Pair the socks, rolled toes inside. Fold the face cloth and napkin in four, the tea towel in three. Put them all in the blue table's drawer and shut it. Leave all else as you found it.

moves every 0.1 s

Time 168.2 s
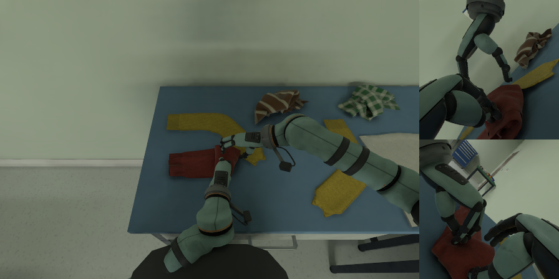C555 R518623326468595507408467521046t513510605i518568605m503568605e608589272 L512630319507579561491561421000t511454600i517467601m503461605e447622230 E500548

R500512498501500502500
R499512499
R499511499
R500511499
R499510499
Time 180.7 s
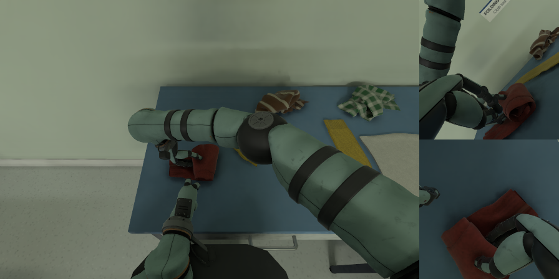C555 R491629324590544503456590498021t513523604i518557605m503557605e524564299 L490622298506579562492562422000t511459602i521460603m502459606e427619209 E500548

R496497499500500502500t500490501i501506501m500507501
R496496499500500503500t500497500i500501500
R496496499500500503500t500501500
R496496499500500503500
R496496499500500503500
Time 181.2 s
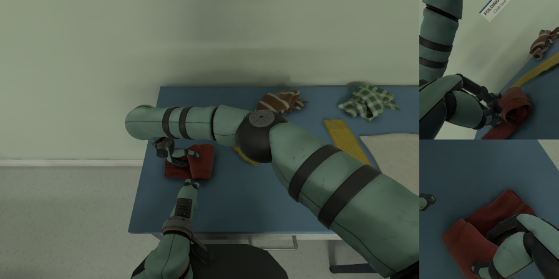C555 R488628324587548503452588498030t513519604i518560605m504563606e524563299 L490622298506579562492562422000t511460602i521460603m502459606e427619209 E500548

R496495499500500503500m500498500
R496495499500500503500m500497500
R497495499500500502500 Lt497503501
R497495500500500502500
R496495500500500502500
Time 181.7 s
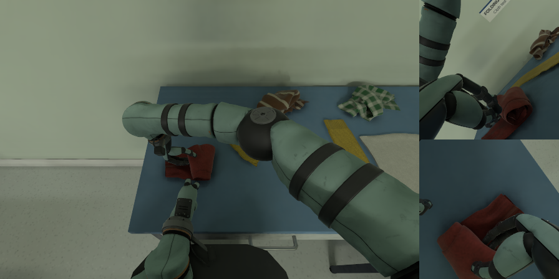C555 R485626325585552503448585498029t513519604i518560605m504560606e524562299 L490622298506579562492562422000t511460602i521460603m502459606e427619209 E500548

R496495499500500502500
R496496498500500503500
R497496499
R498496499500500501500
R499497499500500501500
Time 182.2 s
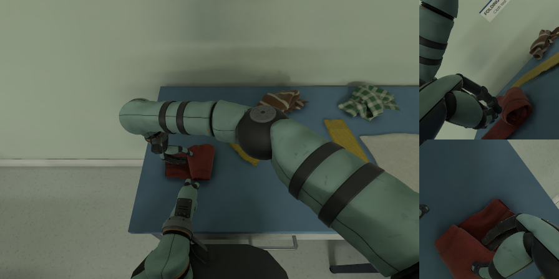C555 R483625324583555503445583498028t513519604i518560605m504560606e523561299 L490622298506579562492562422000t511460602i521460603m502459606e427619209 E500548

R500497499500500501500
hold
hold
R501499499
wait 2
R502495499500500503500t500498500i500502500m500502500
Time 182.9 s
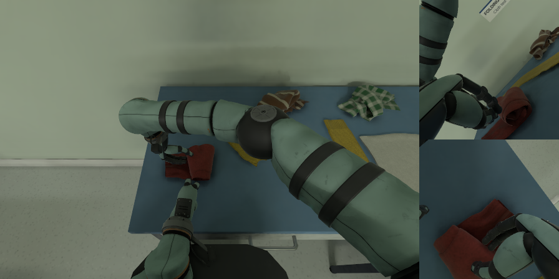C555 R483625324583556503444583498029t513519604i518560605m504560606e524561299 L490622298506579562492562422000t511460602i521460603m502459606e427619209 E500548

R503490500500500506500t500492500i500507500m500508500
R506485501500501509500t500489500i500510500m500510500
R507481500499502511500
R508481500499502513500t500495500 Lt498503501i501500500
R508483500500501514500
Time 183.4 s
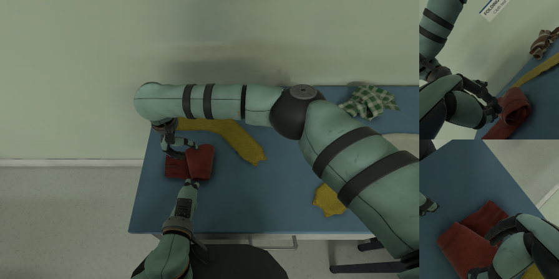C555 R485617325570572501428570499049t513508604i518570605m503570606e538557306 L490622298506579562492562422000t511460602i521460603m502459606e427619209 E500548

R509486500500501514500
R509490500499502513500
R509494500499502513500 Li499500500
R509497500500502514500
R509498499500501514500
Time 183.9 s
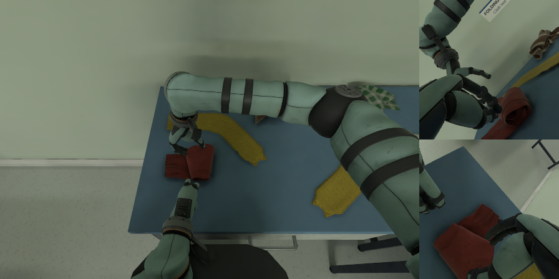C555 R489614325548588500412548501050t513508604i518570605m503570606e557559309 L490622298506579561492562422000t511460602i521460603m502459606e427619209 E500548

R509498499500501514500
R510499499500502514500 Li500501500
R510499499500501514500
R510499500500501514500
R510500499500501513500
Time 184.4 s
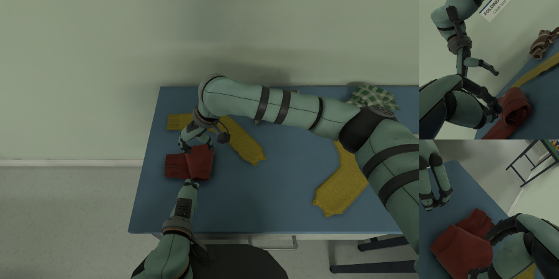C555 R493614325523597499403523503050t513508604i518570605m503570606e574567305 L490622298506579561492562422000t511460602i521460603m502459606e427619209 E500548

R510501499500501513500
R510501499500502514500
R510501499500502514500
R510501499501501514500
R510501499501501513500
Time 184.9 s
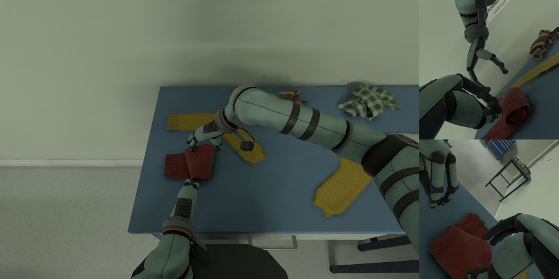C555 R498615325496600500400496506050t513508604i518570605m503570606e587578297 L490622298506579561492562422000t511460602i521460603m502459606e427619209 E500548

R509502499501501512500
R507502499501501510500
R505501499500501507500
R502500499500500503500
hold
